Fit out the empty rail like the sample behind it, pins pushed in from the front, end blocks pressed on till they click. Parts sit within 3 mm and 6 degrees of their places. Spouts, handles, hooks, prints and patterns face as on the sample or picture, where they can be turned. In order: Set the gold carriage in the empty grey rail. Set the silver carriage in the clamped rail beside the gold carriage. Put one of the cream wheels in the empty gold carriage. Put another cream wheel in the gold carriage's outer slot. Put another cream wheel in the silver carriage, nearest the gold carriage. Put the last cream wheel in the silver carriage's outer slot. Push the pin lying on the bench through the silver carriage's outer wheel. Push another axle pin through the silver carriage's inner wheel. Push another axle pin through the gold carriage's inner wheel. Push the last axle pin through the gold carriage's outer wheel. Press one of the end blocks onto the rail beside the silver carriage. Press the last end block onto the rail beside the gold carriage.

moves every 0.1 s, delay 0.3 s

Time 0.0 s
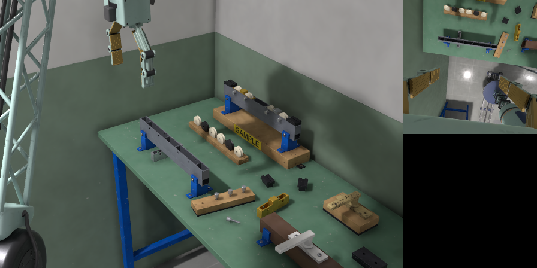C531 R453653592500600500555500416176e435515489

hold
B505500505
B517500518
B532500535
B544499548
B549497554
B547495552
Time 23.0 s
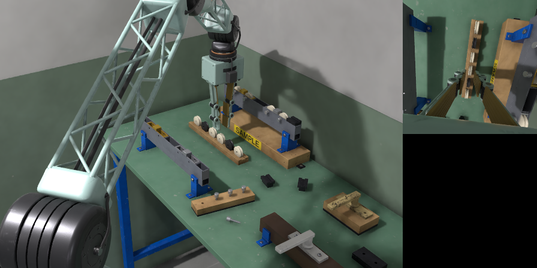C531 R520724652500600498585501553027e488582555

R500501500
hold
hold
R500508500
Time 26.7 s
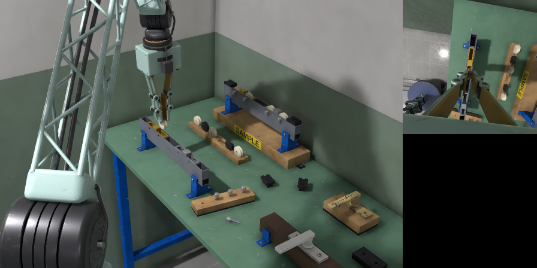C531 R470705631502600501584498555012e457546539

R500501500
hold
hold
R500506500
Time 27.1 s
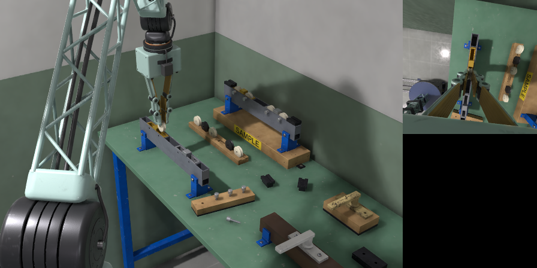C531 R470707631500600500584500555012e458547541

R499511500501500499500
R500517501501500498500
R500517500
R500516500
R500512500
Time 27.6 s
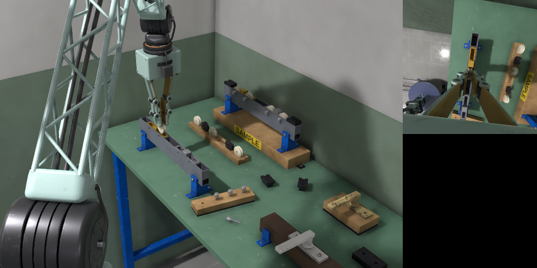C531 R469710631501600500584499555012e458548541

R500506500
hold
hold
hold
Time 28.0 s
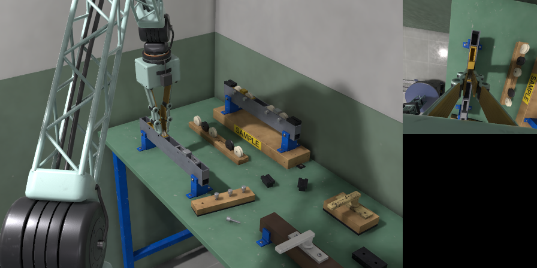C531 R470716631502600501584498555012e457552544

R500501500500500500513
hold
hold
R499500500
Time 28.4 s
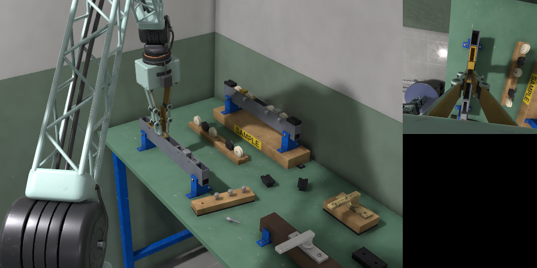C531 R470717631502600501584498555012e457552544

hold
hold
hold
hold
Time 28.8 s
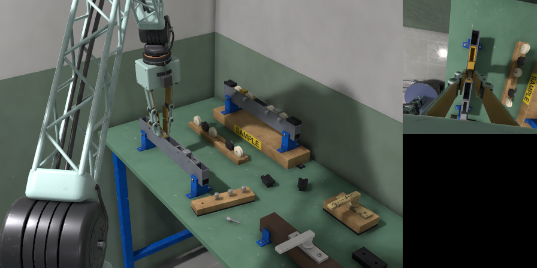C531 R470717631502600501584498554025e457552544

hold
R500493500
R502485502
R508483512501500501500
R514488525502500501500
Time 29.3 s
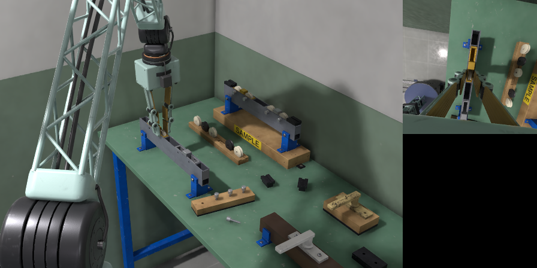C531 R469717631502600501584498555025e457552544

R521497537502500502500
R526504544503500503503
R529510548504500503503
R528512547505500503503
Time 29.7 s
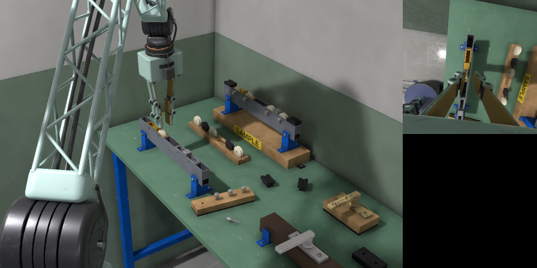C531 R472711636501600503584497555026e459551544

R527512547506500503500
R528513547506501503500
R528515548506501503500
R527516547506500502500
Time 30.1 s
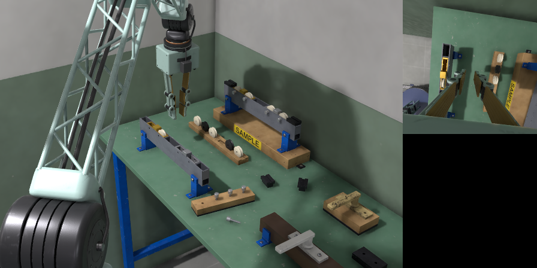C531 R483713655497600505584500554028e468567552

R523517540506500502500
R518517532506501501500
R511515520
R504512509504500500500
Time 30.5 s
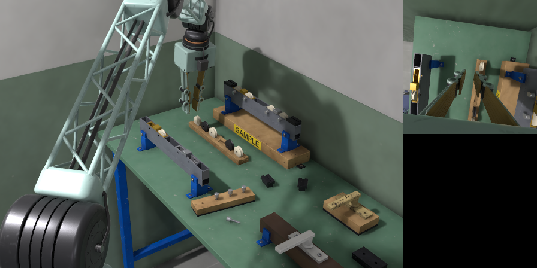C531 R495719675492599509584502554028e476589562

R501507503
R501505501
hold
hold
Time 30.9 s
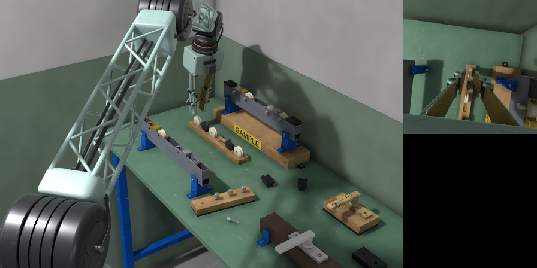C531 R500725684490599513584501554028e480602565

R500500499
hold
R500501500
R500507501
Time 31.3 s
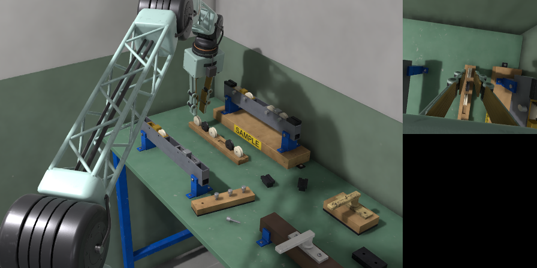C531 R500726684491598515584500554028e480601565

R500515501
R500518501
R500514500
R500507500
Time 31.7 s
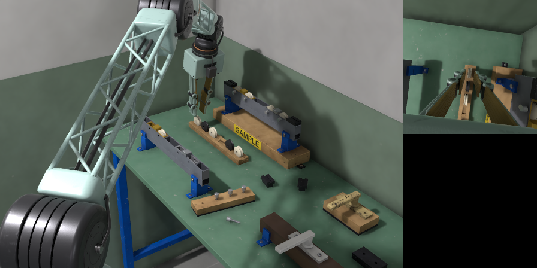C531 R500727684491598515584500554028e480601565

hold
hold
hold
R500500500500500500480
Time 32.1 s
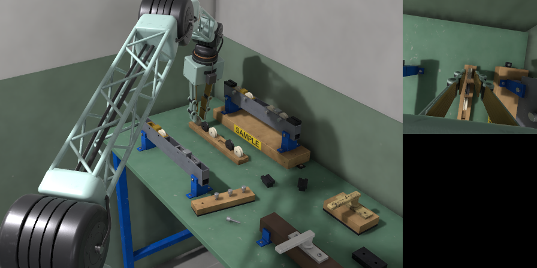C531 R500733684491598515584500554028e481605566

hold
hold
hold
hold
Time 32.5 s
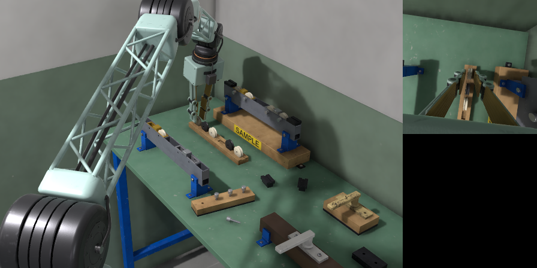C531 R500734684491598515584500554023e481605566

hold
R500496500500500500495
R500489500
R497480496499500499504
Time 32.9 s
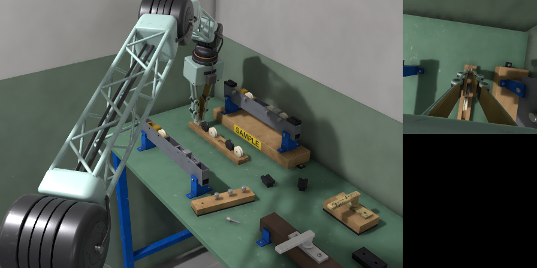C531 R500734684491598515584500554012e481605566

R491472491498500499500
R483469483497500498500
R475469475496500498500
R468473469495500498500
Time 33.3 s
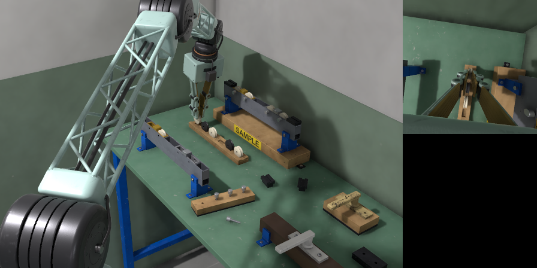C531 R500729684491598515584500554012e480601565

R464477465494500498500
R463481464493499497500
R462483463493499498500
R462483463493499498500
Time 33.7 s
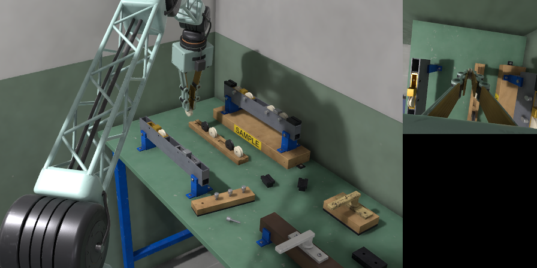C531 R490717674494599512585499553012e473582559

R463484463493500498500
R465488465494500498500
R470493470494500499500
R478499478
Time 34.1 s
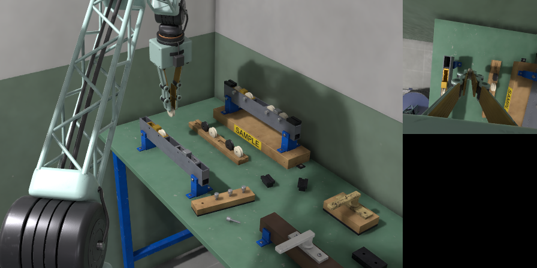C531 R474709658498600507584498554012e461564552

R489505489
R496508497
R499507500
R500505500
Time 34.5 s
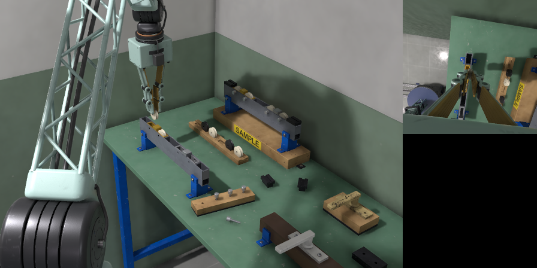C531 R462705645501600501584499554012e453555547

R500502500
hold
hold
R500505500500499499500
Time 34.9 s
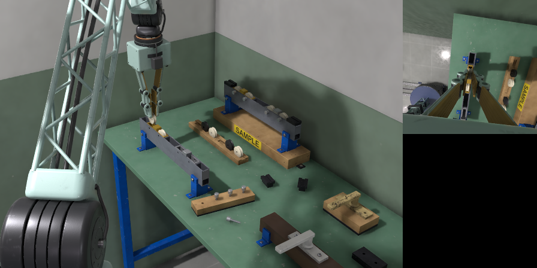C531 R461708644500600500584501554012e453556548

R500511500
R499516500
R500517500
R500515500
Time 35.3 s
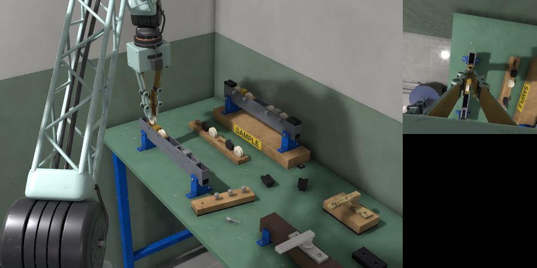C531 R461709644500600500584500555012e453557548

R500512500
R500506500
R500502500
hold
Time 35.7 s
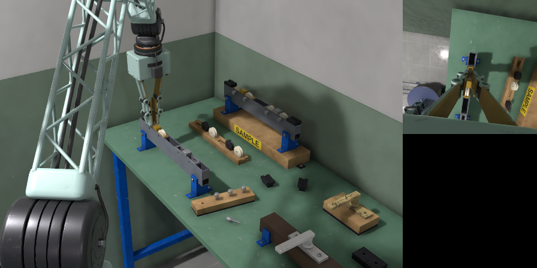C531 R461716644500600500584500555012e453560551

hold
R500501500500500500513
hold
hold
hold
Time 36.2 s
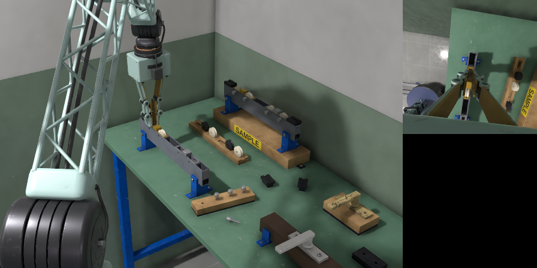C531 R461717644500600500584500555012e453561551

hold
hold
R500494500
R502487501
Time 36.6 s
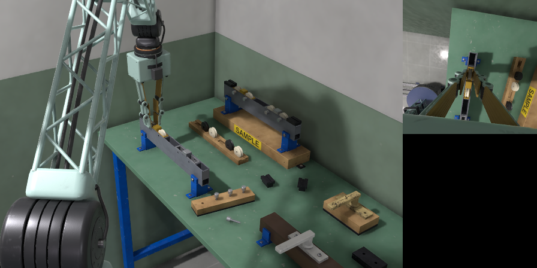C531 R461717644500600500584500555025e453561551

R511484504500500500503
R522488508
R535496512
R545502515
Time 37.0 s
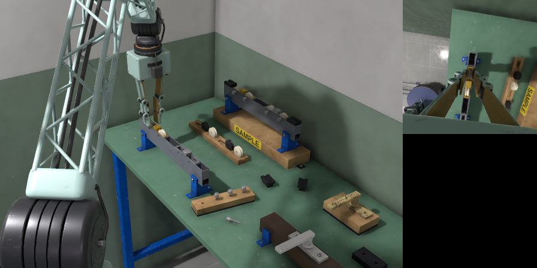C531 R461714645500600500584500555025e453560550

R549508518500501500500
R549511518
R549512517
R549513517
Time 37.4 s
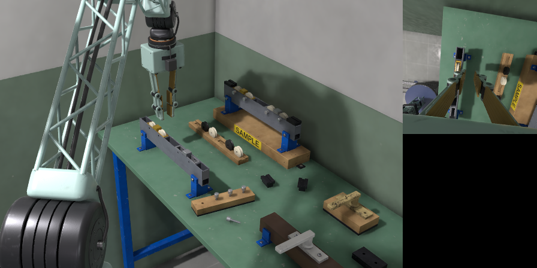C531 R474712649500600499584500555029e460563551

R548514517
R545516517
R538516514
R528516510
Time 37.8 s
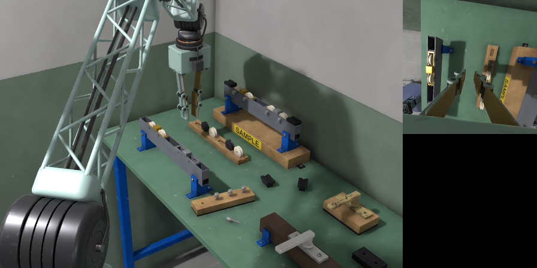C531 R495716657500600499584501554028e473576556

R515512506
R505510503
R500506501
R500505500
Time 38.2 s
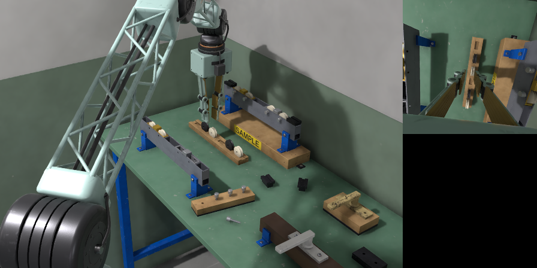C531 R512723663499600498584502554028e483590560

R500503500
hold
hold
R500508500
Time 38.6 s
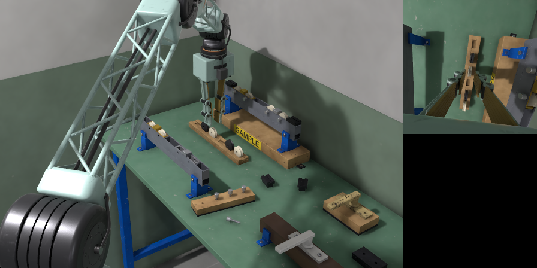C531 R513726663500600499584500554029e483592561

R501516500500501500500
R501519500
R501513500
R500506500
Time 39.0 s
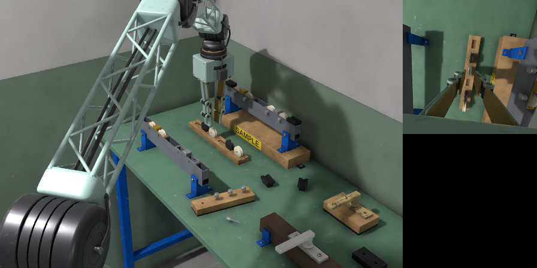C531 R513727663501600500584500554028e483592561

hold
hold
hold
R500500500500500500479
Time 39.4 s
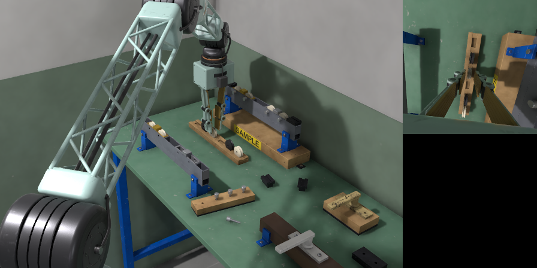C531 R513733663500600499585500553028e484596562

hold
hold
hold
hold
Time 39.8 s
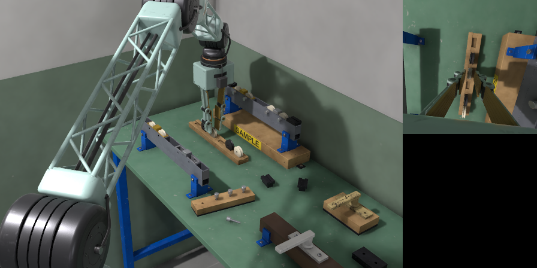C531 R513733663500600500585500553028e484596562

hold
hold
hold
R500497500500500500504
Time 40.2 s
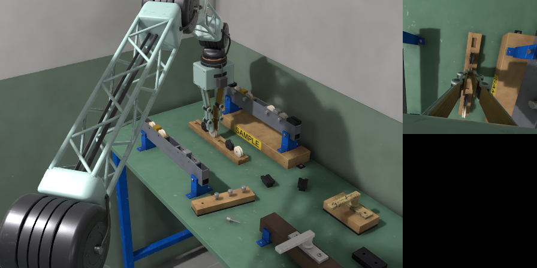C531 R513733663500600500585500553012e484596562

R500491500
R497484493
R492480482
R486478470
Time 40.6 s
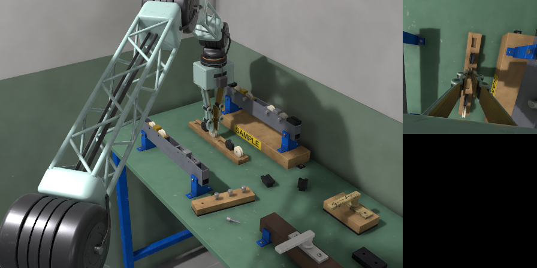C531 R513732663500600500585500553012e484595562

R482478462
R480478457
R479479456498499501500
R480480456
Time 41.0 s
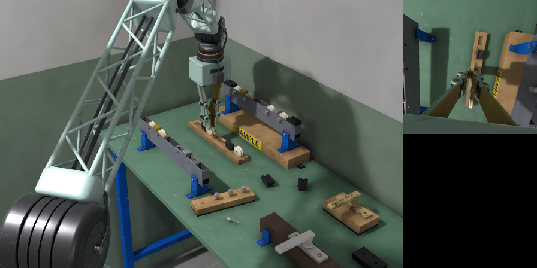C531 R509724654501600501585498553012e482582557

R480481455
R480481456
R480481456
R480482456
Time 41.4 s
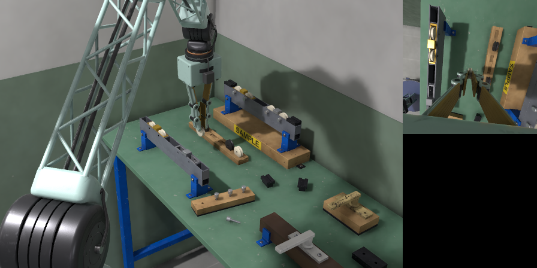C531 R501715635501600503584497554012e477559546

R480483456
R482487461
R485494468
R491501479
